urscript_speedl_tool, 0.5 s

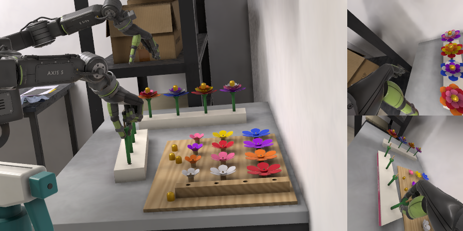R -162 357 1320, 1 100 2, 60 -2 80, 0, tips 15 35 124, 16 56 126, 7 44 67, -10 42 59, -22 40 54. L -133 246 1927, 0 100 0, -80 0 -60, 96, tips 15 12 123, 21 -106 124, 4 -106 125, -13 -107 122, -28 -104 102. Base. Camera 482, -2 24 97, 100 10 0

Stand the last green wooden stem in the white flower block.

speedl(in_tool([-0.001, -0.001, 0.009, 0.00, 0.00, 0.00]), a=5) # right
rq_move(255) # right
set_thumb([0.000, 0.000, 0.000]) # right
set_index([0.000, 0.000, 0.000]) # right
set_middle([0.000, 0.000, 0.000]) # right
set_ring([0.000, 0.000, 0.000]) # right
set_little([0.000, 0.000, 0.000]) # right
speedl(in_tool([0.000, 0.000, 0.000, 0.00, 0.00, 0.00]), a=5) # left
rq_move(0) # left
set_thumb([0.000, 0.000, 0.000]) # left
set_index([0.000, 0.000, 0.000]) # left
set_middle([0.000, 0.000, 0.000]) # left
set_ring([0.000, 0.000, 0.000]) # left
set_little([0.000, 0.000, 0.000]) # left
set_base([0.000, 0.000, 0.000])
